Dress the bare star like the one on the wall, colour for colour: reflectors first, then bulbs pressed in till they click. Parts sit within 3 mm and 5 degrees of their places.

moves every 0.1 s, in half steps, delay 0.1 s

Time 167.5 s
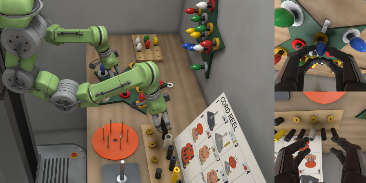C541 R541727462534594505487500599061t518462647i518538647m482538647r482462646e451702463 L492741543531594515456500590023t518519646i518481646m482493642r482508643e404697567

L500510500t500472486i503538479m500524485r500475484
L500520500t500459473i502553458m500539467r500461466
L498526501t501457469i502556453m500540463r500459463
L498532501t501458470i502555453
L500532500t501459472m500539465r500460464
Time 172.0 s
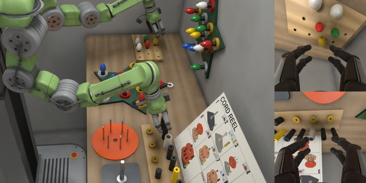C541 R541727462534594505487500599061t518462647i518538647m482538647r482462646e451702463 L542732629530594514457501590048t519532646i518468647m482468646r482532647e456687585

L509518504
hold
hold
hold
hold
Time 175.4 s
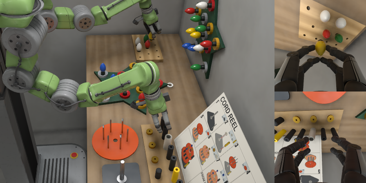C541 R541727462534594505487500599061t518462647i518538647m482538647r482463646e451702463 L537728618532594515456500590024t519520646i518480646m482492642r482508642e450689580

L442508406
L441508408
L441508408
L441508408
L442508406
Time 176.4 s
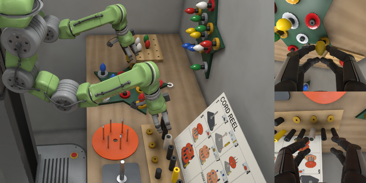C541 R541727462534594505487500599061t518462647i518538647m482538647r482462646e451702463 L508731571531594515456500590024t519520646i518480646m482492642r482508642e416695563

L467522449
L485526478
L495520495
L498510500
L498502500
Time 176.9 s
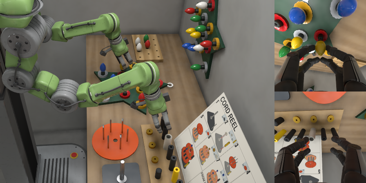C541 R541727462534594505487500599061t518462647i518538647m482538647r482462646e451702463 L503736562531594515456500590024t519520646i518480646m482492642r482508642e409696563

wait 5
L498500501
hold
hold
L498498501
hold
hold
L498506500
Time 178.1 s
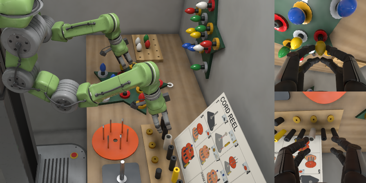C541 R541727462534594505487500599061t518462647i518538647m482538647r482462646e451702463 L502736562531594515456500590024t519520646i518480646m482492642r482508642e409696563

L498514501
L498520501
L498520501
L498514500
hold
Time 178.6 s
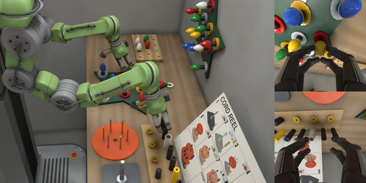C541 R541727462534594505487500599061t518462647i518538647m482538647r482462646e451702463 L502740562531594515457500590024t519520646i518480646m482492642r482508642e408697563

hold
hold
L498510501t500479491i500529488m500515493r500485492
L498520500t500465480i500547470m500532477r500467476
L498528501t500457470i500556454m500541463r500459463
L498532501i500556454
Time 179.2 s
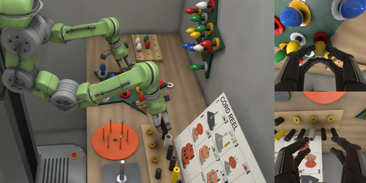C541 R541727462534594505487500599061t518462647i518538647m482538647r482462646e451702463 L502742562531594515456500590022t519519646i518481646m482495641r482505641e408697563

L498532501t500458471i500557453m500540464r500460464
Li500557453
L498520501t500459473
L498508501
L498508501
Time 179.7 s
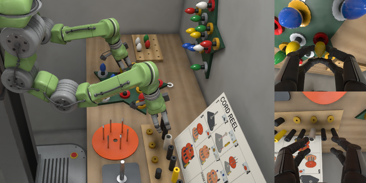C541 R541726462534594505487500599061t518462647i518538647m482538647r482462646e451702463 L503742562532594514457501590021t519518644i518481645m482495640r482504640e408698563

hold
L496508501
hold
L498506501
L498500501
L498494501
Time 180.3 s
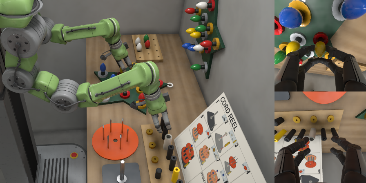C541 R541727462534594505487500599061t518462647i518538647m482538647r482462646e451702463 L503742562531594514456501590021t519518644i518481645m482495640r482504640e408697563

L498492501
hold
hold
L498496501t500476489i500535482m500524485r500476485
L498498501t499500500i500501500m500501500r500499500
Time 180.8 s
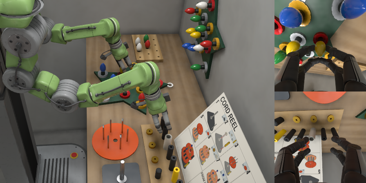C541 R542727462534594505487500599061t518462647i518538647m482538647r482462646e451702463 L503742562531594515457500590022t519518644i518481645m482495640r482504640e408697563

Lt500501500i500499500m500499500r500501500
Lt500501500i500499500
L498500500t500501499i500499499m500499499r500501499
L500496502t500502500i500499500m500499500r500501500
L505478513500498500500t500510501i500492500m500485503r500515503
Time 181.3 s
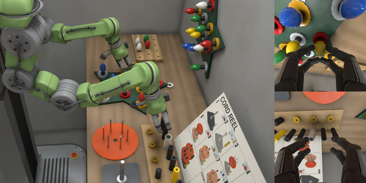C541 R541727462534594505487500599061t518462647i518538647m482538647r482462646e451702463 L502742562531594515456500590028t519521645i518478646m482492641r482507641e408697563

L512462529500494500500t500513501i500488500m500480504r500521504
L526460555500490500500t500509501i500489500m500480504r500521504
L537468578500486500500t500503501i500495501m500487503r500514503
L546478593500484500500i500500501
L545486597502482500500m500497501r500504501
